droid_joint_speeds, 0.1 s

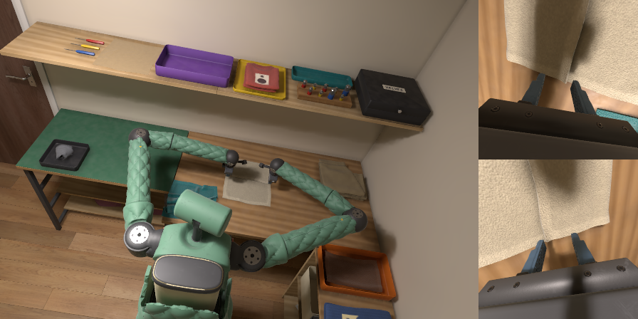R joints 113 67 -115 121 79 -71 -34, 712 -364 59, 33 0 -94, 94 -1 33, 47. L joints 101 20 -101 110 78 -79 1, 714 -98 60, 33 0 -94, -94 1 -33, 48. Torso joints 479. Base. Camera -565 -65 1547, 68 -4 -73, 9 -99 15

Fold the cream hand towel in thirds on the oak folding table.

[0.07, 0.00, 0.05, -0.04, 0.34, -0.23, -0.13, 0.57, 0.02, -0.02, 0.10, -0.08, 0.40, -0.15, -0.16, 0.56, 0.000, 0.000, 0.000, 0.00]
